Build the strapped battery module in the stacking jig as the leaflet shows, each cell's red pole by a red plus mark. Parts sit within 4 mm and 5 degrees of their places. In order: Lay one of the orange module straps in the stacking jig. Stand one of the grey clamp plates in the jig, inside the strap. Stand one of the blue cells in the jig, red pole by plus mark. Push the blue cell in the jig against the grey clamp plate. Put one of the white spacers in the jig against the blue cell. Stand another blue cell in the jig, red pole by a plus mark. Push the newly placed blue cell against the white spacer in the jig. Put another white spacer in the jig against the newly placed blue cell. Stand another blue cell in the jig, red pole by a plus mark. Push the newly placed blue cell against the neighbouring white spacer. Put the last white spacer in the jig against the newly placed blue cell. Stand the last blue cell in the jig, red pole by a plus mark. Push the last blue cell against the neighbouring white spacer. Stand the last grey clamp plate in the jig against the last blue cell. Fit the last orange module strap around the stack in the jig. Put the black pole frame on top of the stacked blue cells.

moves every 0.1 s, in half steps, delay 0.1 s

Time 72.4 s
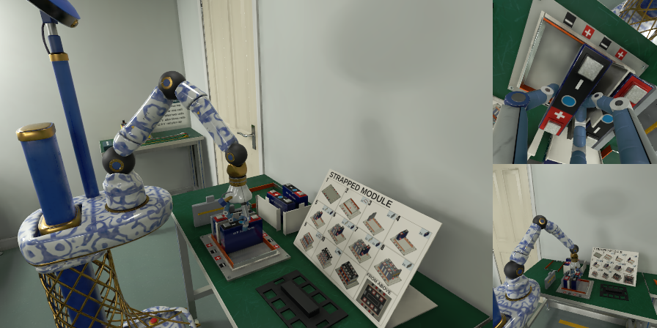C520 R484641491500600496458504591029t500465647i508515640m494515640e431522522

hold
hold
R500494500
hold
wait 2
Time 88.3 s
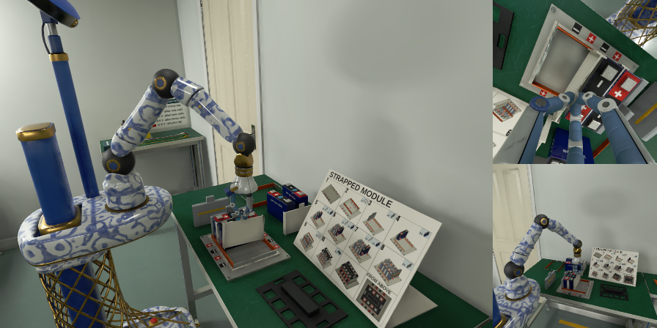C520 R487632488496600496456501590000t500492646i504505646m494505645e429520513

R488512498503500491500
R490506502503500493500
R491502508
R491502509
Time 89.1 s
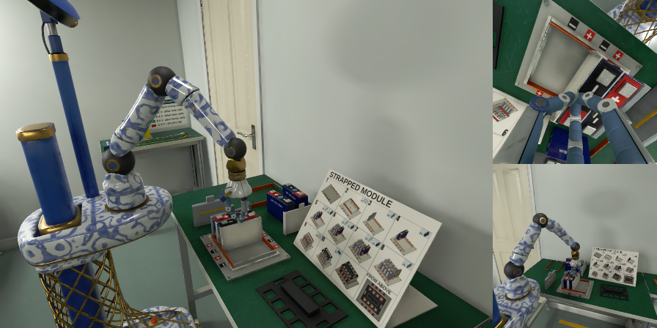C520 R484635489501600499456502590000t500492646i504505646m494505645e426518511

hold
Rt500515492i482488487m517489488
Rt500499500i499500500m501500500
Ri501500500m499500500
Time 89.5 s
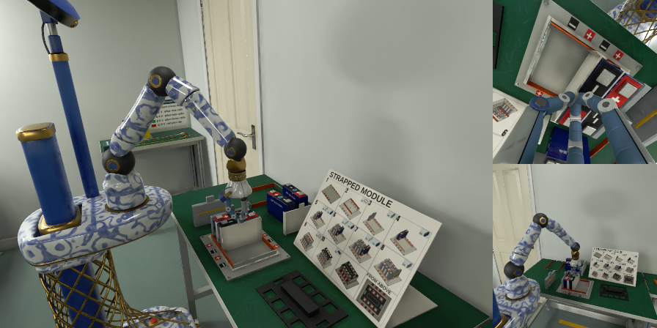C520 R484635489501600499456502590000t500491646i505505646m494505646e426518511

Rt500499499i501501499m499500499
Rt500499499i501501499m499500499
Rt500499499i502501499m498501499
Rt500492500i509504500m493504500
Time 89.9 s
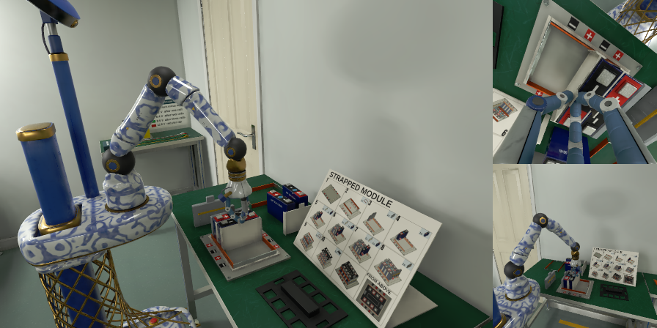C520 R484635489501600499456502590005t500488646i507506646m492506646e426518511

Rt500486500i513506500m488506501
R500500500t500489501i512505501
Rm493503501
Rt500499500
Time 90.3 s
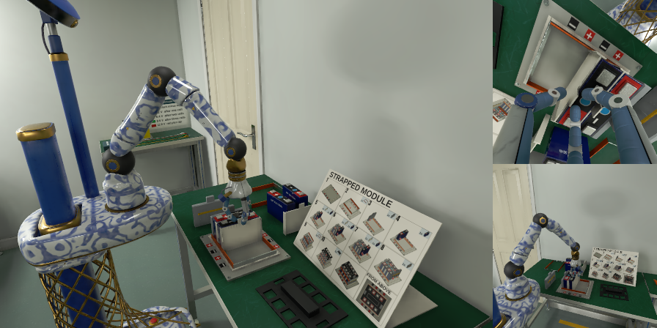C520 R484635489501600499456502590029t500476647i519512646m481511646e426518511

hold
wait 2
R500484500
R500468500t500497500i503501500m497502500
R507454505500504500500t500492500i508504500m492504500
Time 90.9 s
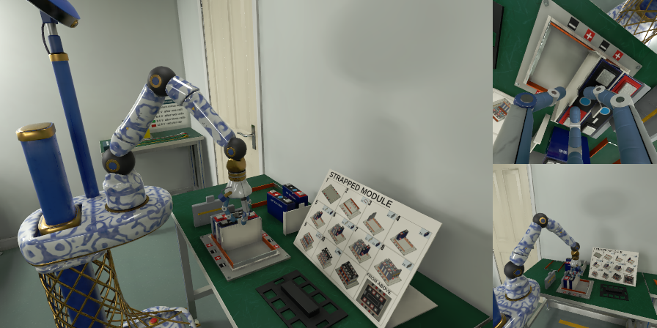C520 R484634489501600499456502590032t500476646i520512647m480512646e426518511

R517452516500510502500t500487500i512507500m488507500
R540466534500522500500t500484500i515508500m485508500
R559486551500532500500t500487500i512507500m488507500
R573498565500540500500
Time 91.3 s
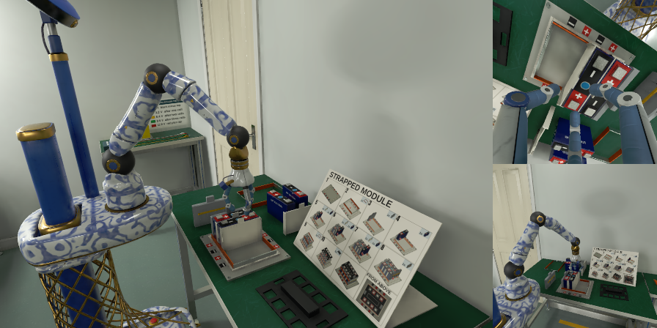C520 R489625494501600499466502594063t500460647i534519647m466520647e426517515

R580500570500544500500
R581500572500546498500e548546547
R581502574502548498500
R579502576502554498500
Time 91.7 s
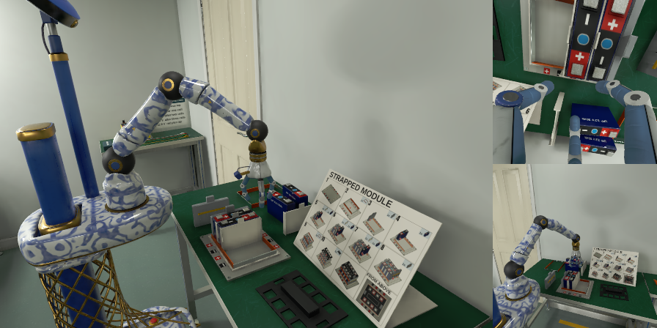C520 R506625509500600499497501600074t500455646i539522647m461522647e436527524

R575504577500560498500
R568506580500568498500
R558508582502576498500
R540510574502578498500
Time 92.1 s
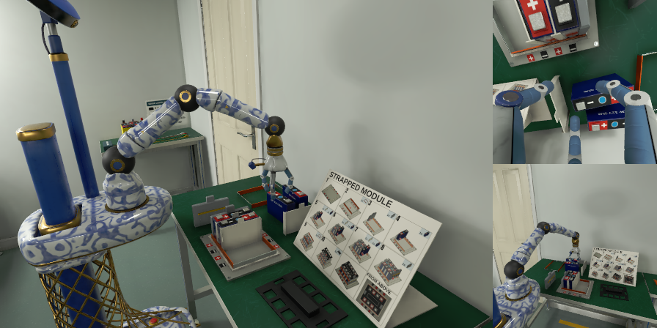C520 R521626525500600499542501591074t500455646i539522647m461522647e445540533

R524512563500574498500
R514516548500562498500
R508522537502550498500
R506522523502534500500
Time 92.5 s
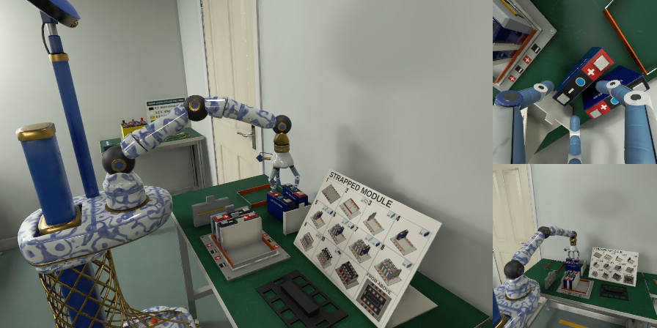C520 R525629537499600499577501564074t500455646i539522647m461522647e447546538

R503518516502520500500
R501512508
hold
R500500498500500500500
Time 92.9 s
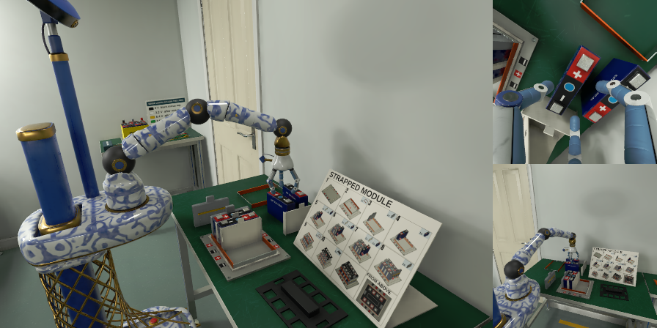C520 R526633541500600500587500549074t500455646i539522647m461522647e448549540

hold
R500500500
R500510500
R500524498
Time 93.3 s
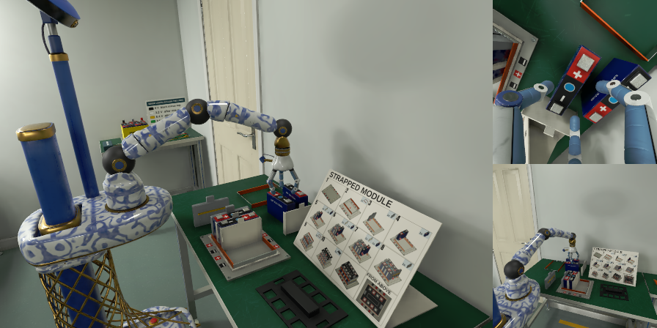C520 R526633541500600500587500549074t500455646i539522647m461522647e448549540

R499538496
R500544498
R500538500
R500526500e500512510
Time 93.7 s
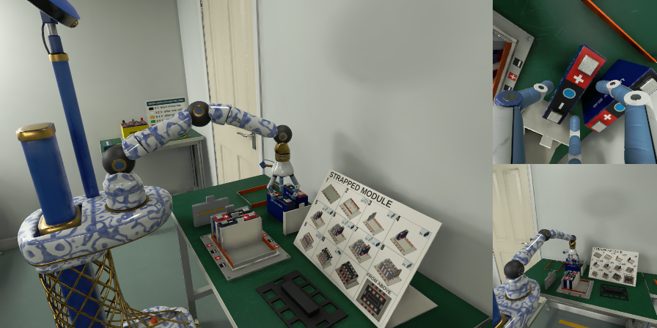C520 R526640540499600500587500549074t500455646i539522647m461522647e449552540

R500512500
hold
hold
Rt500503500i498498500m502499500
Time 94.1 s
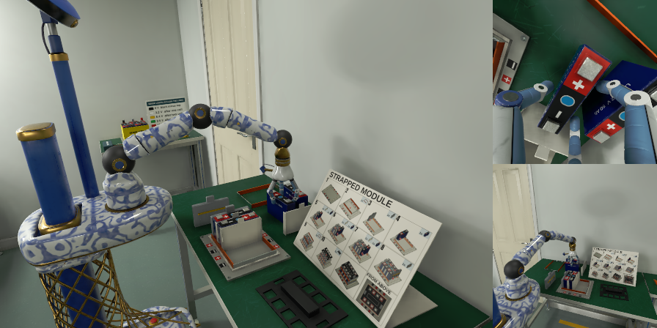C520 R526643540500600500587500549074t500455646i539522647m461522647e450554542

Rt500508500i493496500m507496500
Rt500512500i490494500m510494500
Rt500512500i489494500m510494500
Rt500499500i489494500m510494500
